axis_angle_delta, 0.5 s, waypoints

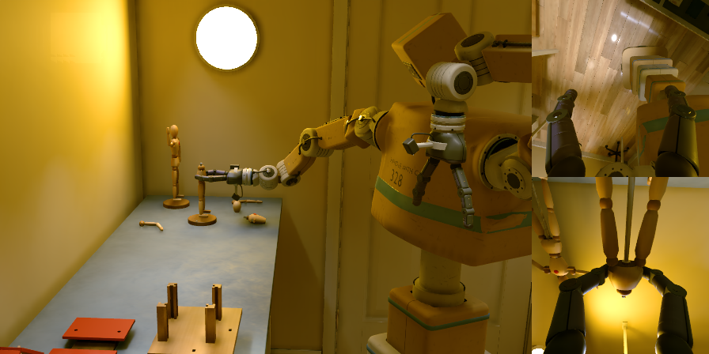R 378 -823 166, 90 -43 2, 43 90 1, 34, tips 0 -19 145, 0 32 145. L 229 263 336, 0 0 -100, 0 -100 0, 126, tips 0 75 146, 0 -74 147. Base. Camera 937 1134 660, -37 -90 -24, -93 38 1

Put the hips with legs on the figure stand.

right position: 0.0 0.0 0.0; rotation: 0.46 -0.51 -0.73 0.8; gripper: 6.8; thumb: 0.0 -2.3 0.1; index: 0.0 1.4 0.1
left position: 0.0 0.0 0.0; rotation: -0.70 -0.58 0.42 0.1
base: -0.1 0.1 0.0
